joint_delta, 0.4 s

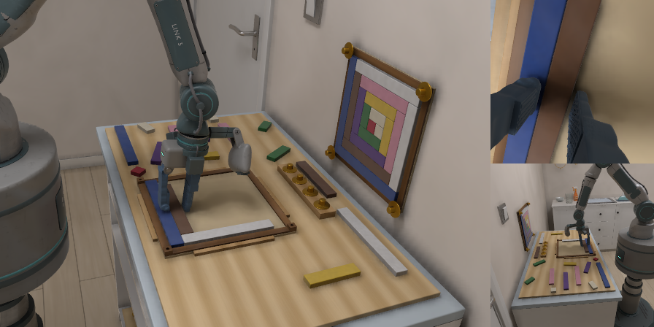R joints 17 37 125 -4 25 77, 415 -126 835, -12 0 -99, 99 0 -12, 34. Torso joints 200. Base. Camera 172 -997 1446, 35 80 -49, 93 -37 6

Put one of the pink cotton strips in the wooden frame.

R479469493510539511500 B500500500
